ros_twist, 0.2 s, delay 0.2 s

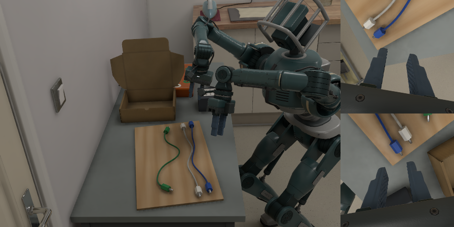R 448 -118 975, 13 -16 -98, 72 -66 21, 29. L 520 177 972, 33 24 -91, -86 -32 -40, 30. Base. Camera 1148 1202 1730, -35 -80 -49, -90 44 -7

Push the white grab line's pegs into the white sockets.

right_twist: {linear: {x: 0.070, y: -0.001, z: -0.084}, angular: {x: -0.32, y: 0.35, z: 0.27}}
right_gripper: {position: 0.029}
left_twist: {linear: {x: 0.137, y: 0.066, z: -0.080}, angular: {x: 0.40, y: 0.31, z: -0.45}}
left_gripper: {position: 0.030}
cmd_vel: {linear: {x: 0.000, y: 0.000}, angular: {z: 0.00}}
